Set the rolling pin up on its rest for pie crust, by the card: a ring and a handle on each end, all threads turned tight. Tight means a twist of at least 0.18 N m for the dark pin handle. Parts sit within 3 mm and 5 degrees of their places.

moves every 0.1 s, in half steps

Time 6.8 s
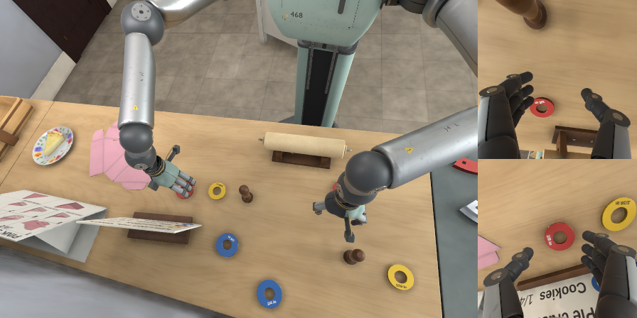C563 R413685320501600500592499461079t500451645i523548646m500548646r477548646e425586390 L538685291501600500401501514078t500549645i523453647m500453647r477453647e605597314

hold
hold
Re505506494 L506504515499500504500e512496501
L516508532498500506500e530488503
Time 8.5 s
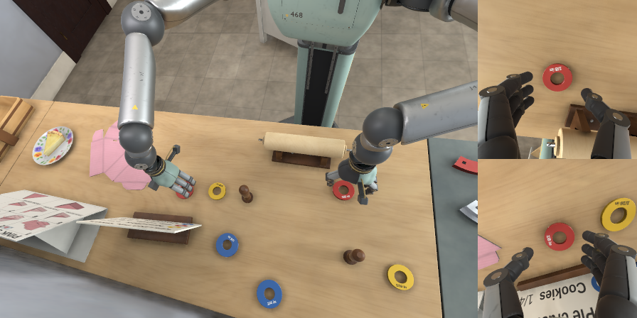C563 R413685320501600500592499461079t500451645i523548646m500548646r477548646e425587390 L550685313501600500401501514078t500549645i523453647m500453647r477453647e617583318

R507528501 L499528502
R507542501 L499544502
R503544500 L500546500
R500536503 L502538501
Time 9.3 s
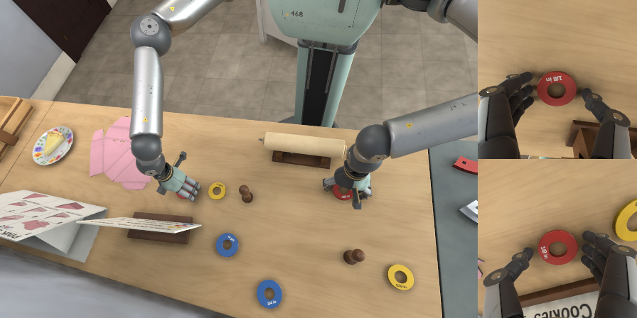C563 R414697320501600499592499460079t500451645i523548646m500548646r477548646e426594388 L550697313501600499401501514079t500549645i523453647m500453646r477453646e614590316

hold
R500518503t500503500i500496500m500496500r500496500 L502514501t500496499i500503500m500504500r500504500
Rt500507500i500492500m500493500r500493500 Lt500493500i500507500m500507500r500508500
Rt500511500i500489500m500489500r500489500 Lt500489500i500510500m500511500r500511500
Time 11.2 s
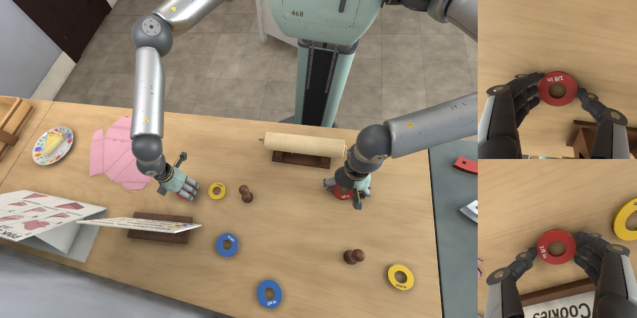C563 R414696319501600499592499461063t500458645i523536646m500539646r477536646e427594388 L550697313501600500401501514062t500541645i523465647m500461647r477464646e614590316

R499488507i500497500m500494500 L502464504504494501500t500495500i500502500m500506500
R501478508t500505500m500493500 L504464505507486501500t500495499m500507499r500502500
R504470508i500498500r500498500 L509472507516472502500
R507472508500502497500t500505499i500498500 L514480508525458504500m500508499
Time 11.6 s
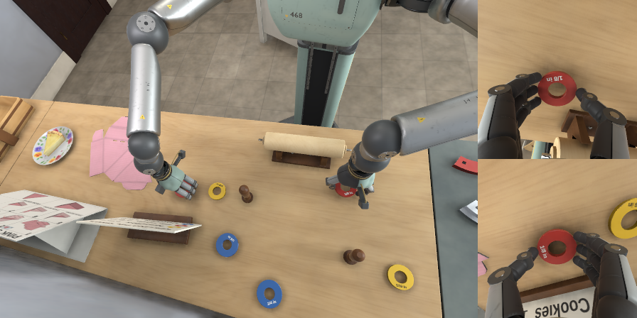C563 R414694320501600500592499461061t500459645i523534646m500538647r477533647e425592389 L551691313500600505400500506061t500540645i523467647m500461647r477466646e618588317

R514482511502508491500m500493499 L515486507530450503500i500502500
R522490514503512487500 L517490508533446503500
R527496518503514482500 L517490508535446504500
R528496522504518478500 L517490508536446503500
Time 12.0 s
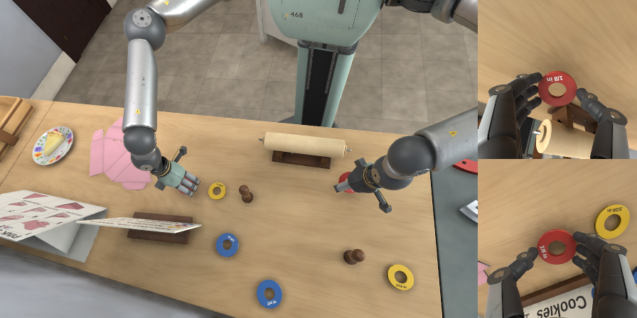C563 R419690322510599501588491453061t500459645i523533646m500538647r477532647e423591391 L554688315490595529407501463061t500540645i523467647m500461647r477466646e626591320

R532494527504520475500 L518492509534446501500e527514514
R538496527504520475500 L517492508534448501500
R538496527505520474500 L517492508537450501500
R538496527506522472500 L519494508540448501500
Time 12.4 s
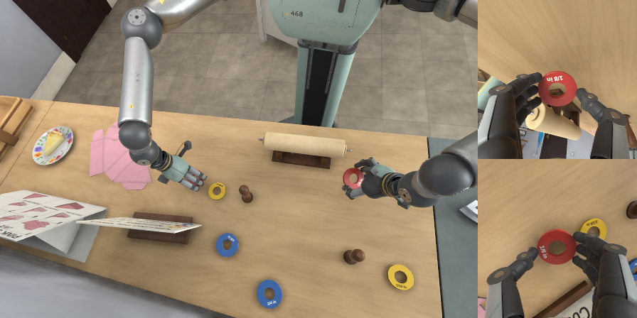C563 R426689327528596501577478440061t500459645i523533646m500538647r477532647e419594396 L557686317474585546428516432061t500540645i523467647m500461647r477466646e634595323

R536496525506522472500 L518494509540448501500
R535496527508520473500 L515494509538452499500
R535498527508520473500 L515494514541454499500
R534498524508520473500 L513494515542454497500
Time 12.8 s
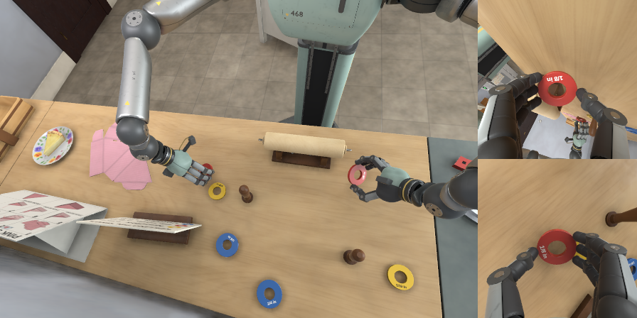C563 R435688332547588501561468428061t500459645i523533646m500538647r477532647e414598402 L561684319455569557458540419061t500540645i523467647m500461647r477466646e642600328

R535498527509520472500 L513496515545454497500
R535496527509518472500 L511496516546456496500
R533498526508518473500 L509494517549458495500
R533498523508518473500 L509494517549460495500
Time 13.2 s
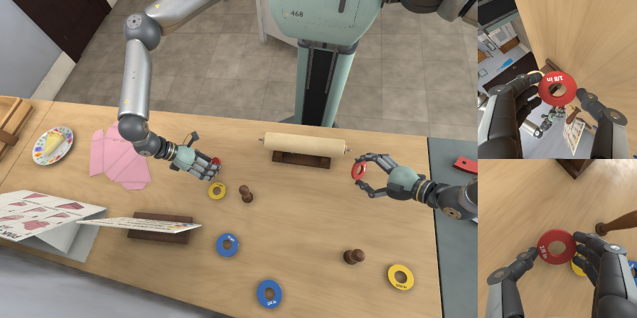C563 R442688337564577498542463417061t500459645i523533646m500538647r477532647e411604409 L563683322437550560486569429061t500540645i523467647m500461647r477466646e649606334

R532498524509518472500 L511494519551462494500
R533496526510518470500 L511492519552464492500
R530496526512516471500 L511492516553466490500
R529494525512516471500 L511492516556468490500
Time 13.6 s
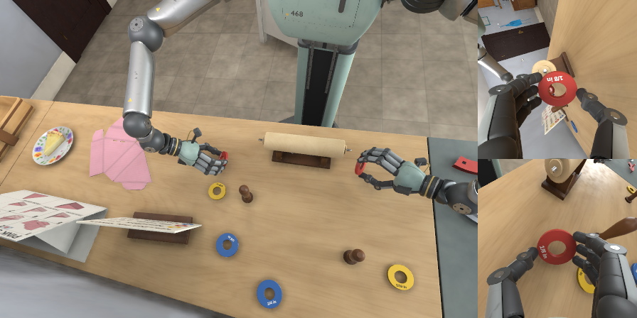C563 R450687342578562495523463410061t500459645i523533646m500538647r477532647e409611416 L565681325424531557508591460061t500540645i523467647m500461647r477466646e655610341

R530494523512516471500 L513492515557472488500
R529494525512516471500 L515492514555474487500
R529494525512514471500 L514492511557474486500
R526494525512514471500 L516492512558476484500
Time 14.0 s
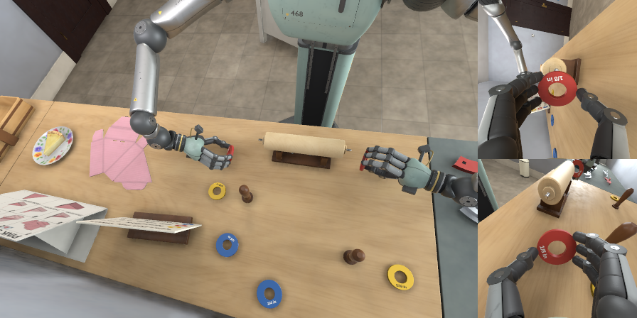C563 R455686346588547490507468405061t500459645i523533646m500538647r477532647e407618423 L567679327416518551520598498061t500540645i523467647m500461647r477466646e661611348

R527492524512512471500 L515492514558480484500
R524492524515512471500 L513494513558482484500
R524494524515512471500 L513496510559482483500
R525496527515512471500 L511498511562482482500
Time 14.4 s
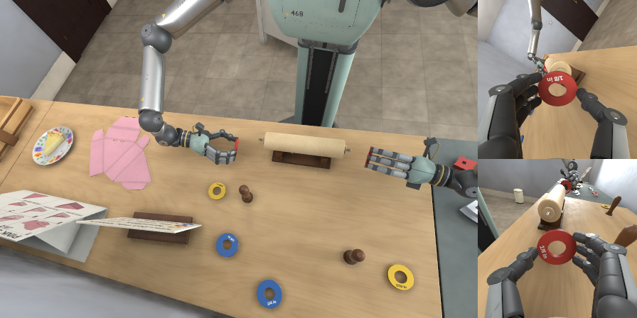C563 R462684352595526485490480402061t500459645i523533646m500538647r477532647e408626431 L570678329410507543530583548061t500540645i523467647m500461647r477466646e665611353

R522494527512510471500 L511498511560484481500
R520494526512508471500e504528531 L511500511560484481500
R518498522512508474500 L510504513559484483500
R518500519512506479500 L509506515561486484500
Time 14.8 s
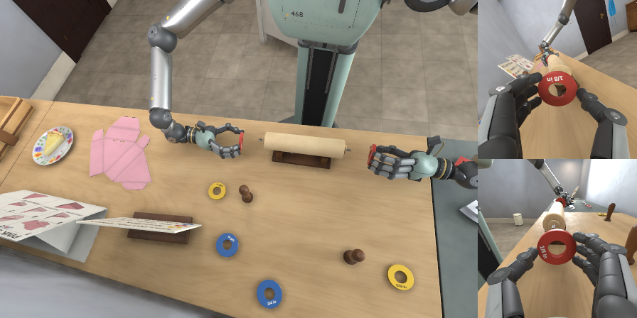C563 R466683357598508480481493402061t500459645i523533646m500538647r477532647e409633439 L573678331406503534531547582061t500540645i523467647m500461647r477466646e668609358

R519500515508504483500 L507508513559486485500
R520502510505504486500 L505514514557484486500
R522504504 L497514513544488489500
R523504500 L490514513533490493500e495510496
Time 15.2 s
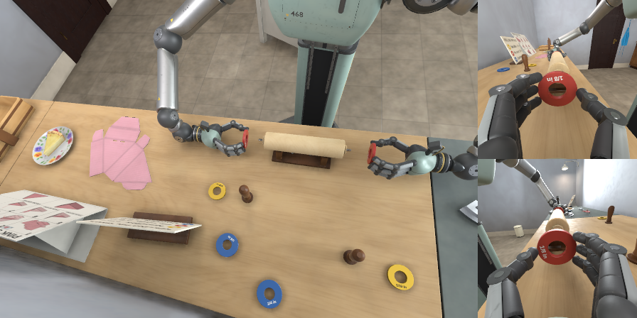C563 R471683358598499478478500402061t500459645i523533646m500538647r477532647e411638442 L573681334403501525525508596061t500540645i523467647m500461647r477466646e669610359

R517504498 L480514512518494496500
R514504498 L475508509
L484506508
hold
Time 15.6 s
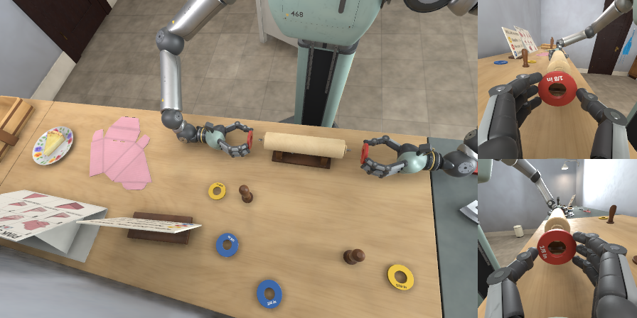C563 R474684358598499478478500402061t500459645i523533646m500538647r477532647e412639442 L569683335403500523523500597061t500540645i523467647m500461647r477466646e668612358

L500498503
hold
R502498501
R504494501501502498500 L494494505
R510488500500502497500 L488492509500500503500
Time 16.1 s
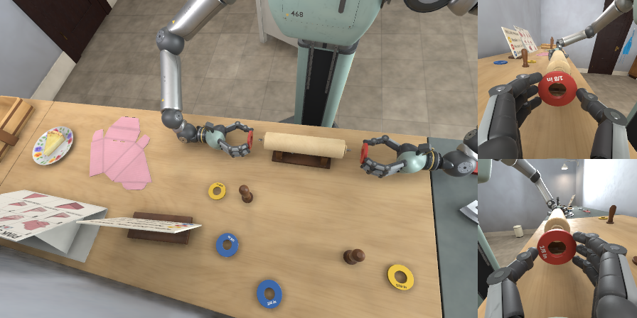C563 R474684358597499477477500403061t500459645i523533646m500538647r477532647e412640443 L569683336403500523523500597061t500540645i523467647m500461647r477466646e668612358

R516486499498504499500 L483490509
R520488498498504499500 L477492510
R524490496 L470492510500498500500
R524492496 L470496510
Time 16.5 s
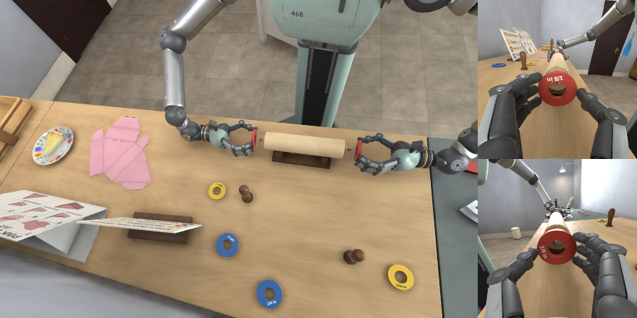C563 R478681357597498475475500403061t500459645i523533646m500538647r477532647e413642445 L565681337403499523523500597061t500540645i523467647m500461647r477466646e668613358

R521498496 L473498509
R517498498 L479498507
L491498505
hold
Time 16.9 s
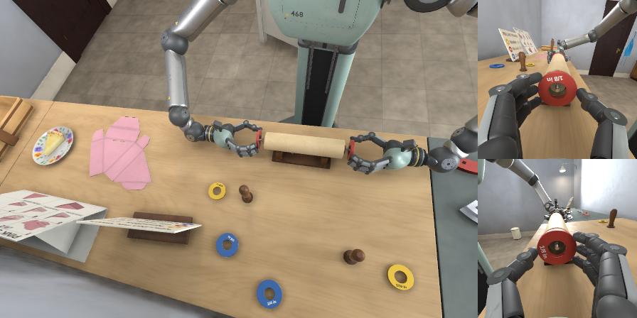C563 R482681356597498475475500403061t500459645i523533646m500538647r477532647e414643445 L560681338402499522522500598061t500540645i523467647m500461647r477466646e667614358

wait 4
R499500502
hold
hold
hold
R507498501 L495498504
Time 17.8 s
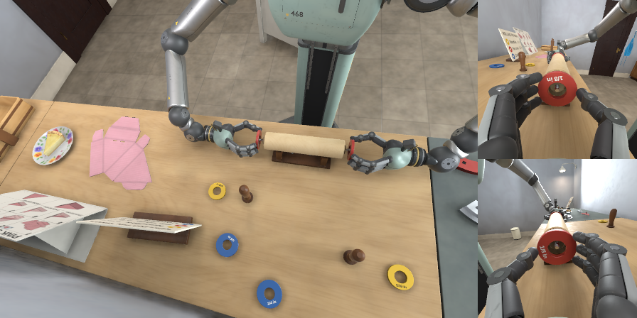C563 R482681356597498475475500403061t500459645i523533646m500538647r477532647e414643445 L560681338402499522522500598061t500540645i523467647m500461647r477466646e667614358

R511496499 L490500503
R513498500 L488498503
R513498500 L486498505
R513498500 L488498506
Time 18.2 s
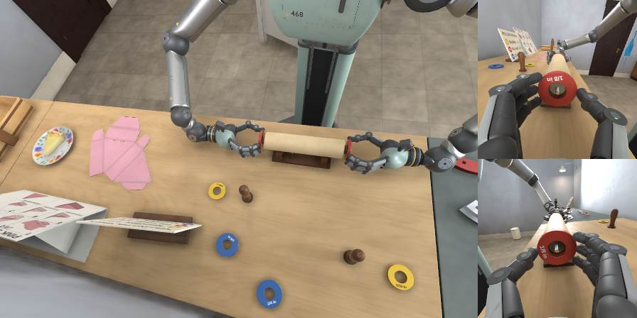C563 R484681355597498475475500403061t500459645i523533646m500538647r477532647e415644445 L558681339402499522522500598061t500540645i523467647m500461647r477466646e667615357

R511498499 L489498504
R510498500 L492500504
R507498501 L495500504
hold
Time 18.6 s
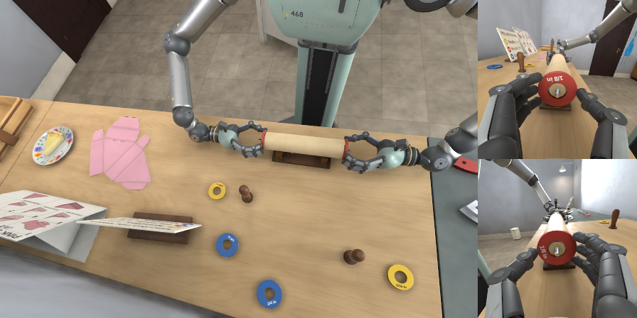C563 R486681355597498475475500403061t500459645i523533646m500538647r477532647e415645445 L555681339402499522522500598061t500540645i523467647m500461647r477466646e666616357

hold
Lt500494500m500507500
Lt500500502i500492502m500501501r500492502
Lt500515504i500471502m500489503r500471502
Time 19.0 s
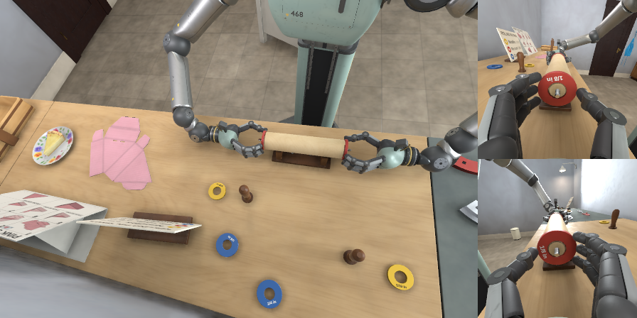C563 R486681354597498475475500403061t500459645i523533646m500538647r477532647e415645445 L555681339402499522522500598062t500541645i523466647m500461647r477465647e666616357

Lt500525503i500443491m500473502r500448493
Lt500531499i500446485m500470499r500445484
Lt500523497i500461482m500480498r500466486
Lt500512497m500489497r500484489
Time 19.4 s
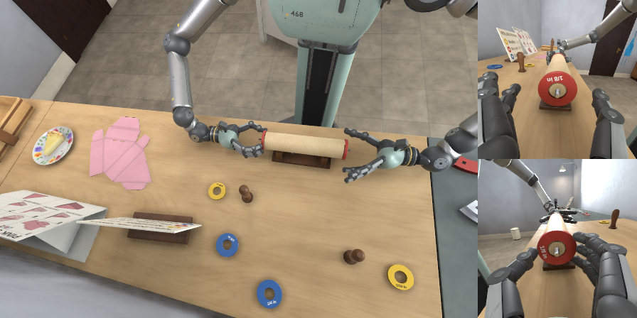C563 R486681354597498475475500403061t500459645i523533646m500538647r477532647e415645445 L555681339402499522522500598123t500571647i523403634m500430648r477406636e666616357

Lt500507498i500491493r500490492
Lt500505498i500496496m500497499
Rt500505500m500493499 Lt500502499
Rt500500502i500510502m500499501r500509502 Li500499499
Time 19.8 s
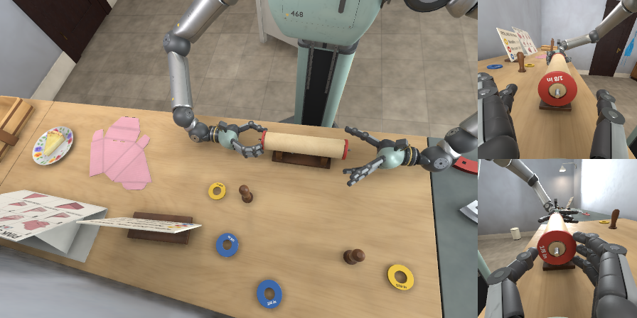C563 R486681354597498475475500403061t500459645i523533646m500538647r477532647e415645445 L555681339402499522522500598126t500575645i523401632m500426647r477397629e666616357

Rt500488504i500529502m500509502r500529502
Rt500473502i500548496m500525502r500548496 Li500497498
Rt500470499i500555483m500529500r500557483 Li500497497
Rt500477497i500536485r500541481 Li500498498
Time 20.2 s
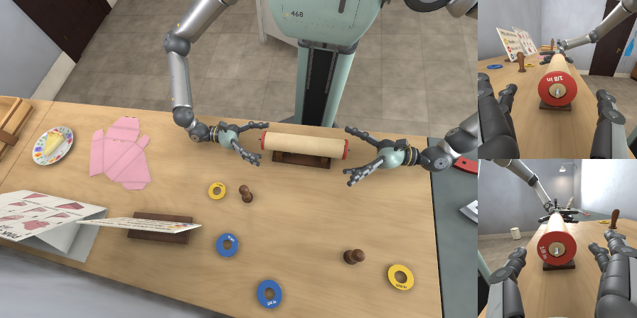C563 R486681354597498475475500403112t500434647i523587640m500564649r477588640e415645445 L555681339402499522522500598126t500575645i523398630m500426647r477397629e666616357

Rt500488498i500519488m500514497
Rt500494499i500510492r500509492
Rt500495499
R498500503t500500499m500499500 L502498501t500499500m500502500
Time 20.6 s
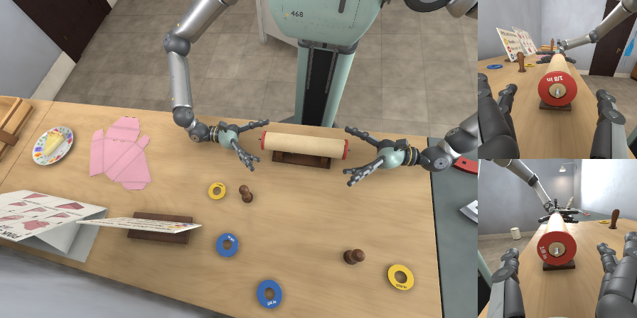C563 R486681354597498475475500403126t500424646i523601630m500573647r477601629e415645445 L555681339402499522522500598126t500575645i523397629m500426647r477397629e666616357

R488500506t500505499i500502498m500495500 L517498498t500495500m500505500
R475498509t500508499m500492500r500501500 L533498493t500492500m500508500
R467496510t500509499m500490499 L540498488t500490500m500509500
R464494507t500510499m500490499 L537496481494502498500t500490499m500510499
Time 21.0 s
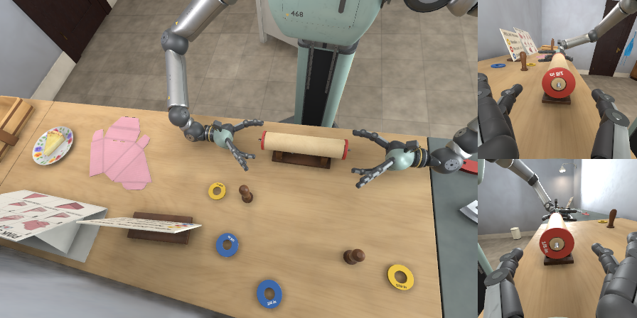C563 R481681356597498475475500403110t500434645i523602629m500562647r477603628e414643445 L562681337402500522522500598111t500566646i523397629m500437647r477397629e667614358

R468488498504496508500t500509500m500490500 L520496465483504487500t500492499m500510499
R476478489508492519500t500507500m500490500 L502496448471506475500t500493500m500511500
R484466478512490530500t500506500m500489500 L488496437462508468500t500494500m500511500
R489458471515488537500t500506500m500488500 L481500433456510466500t500494500m500511500
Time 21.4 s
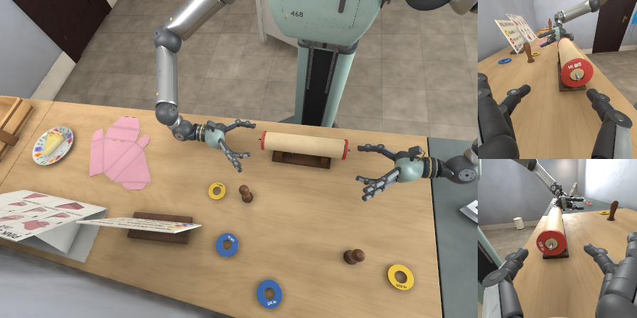C563 R476676352597516481481503402089t500443645i523602629m500550647r477603629e410637441 L562681325406523524529518594090t500558645i523397629m500450646r477397629e668608356

R492454468515486542500t500507500m500488500 L478500427453512463500t500493499m500511500
R494454468517488543500t500508500m500489500 L475500428455514463500t500492499m500511500
R496454466514490544500t500509500m500489500e493432431 L474494429458516463500t500491499m500512500
R494458465512492547500t500509499m500495500e495420425 L473490431458520460500t500491500m500505500
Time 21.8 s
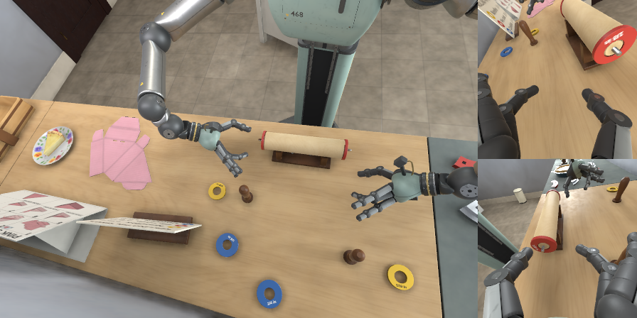C563 R474667345588548493487509401068t500451645i523602629m500536647r477603629e408624428 L557682308419555521546538580068t500549645i523397629m500463646r477397629e663610350

R497466462509492547500t500509499m500495500e503412421 L473488434459520458500t500491500m500505500
R499472459509494547500t500509500m500496500e514410417 L475486438461522459500t500491500m500504500
R501480456507496546500t500509500m500497500e524408417 L477482439463522459500t500491500
R502486451506496548500t500501500e539406414 L478478440463522459500t500499500m500501500
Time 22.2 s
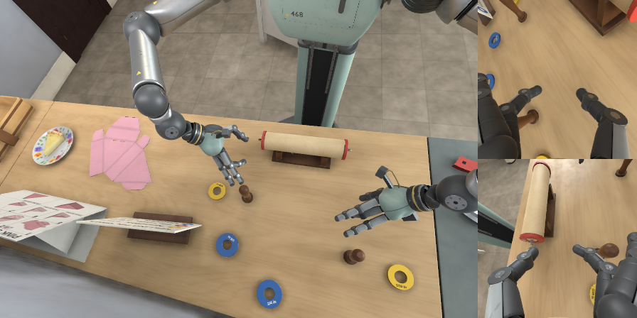C563 R474663335565576500487511401054t500461645i523602629m500533647r477603629e410604411 L552679293443581512570541558055t500539645i523397629m500467647r477397629e650613336

R502494448503496548500t500503500i500499501m500493499r500498501e550410412 L481476443465522457500t500497500i500502502m500506499r500502501e419476435
R502496446502496547500t500501500i500501500m500499500r500499500e563412415 L482476445465522457500t500499500i500501500m500501500r500501500e415448434
R502500446500498548500t500505500m500501500r500501499e575416416 L482470445463524456500t500495500i500500499e415432439
R500506447499498547500t500505500e586424422 L485470448463522456500t500495500i500499499e412428450
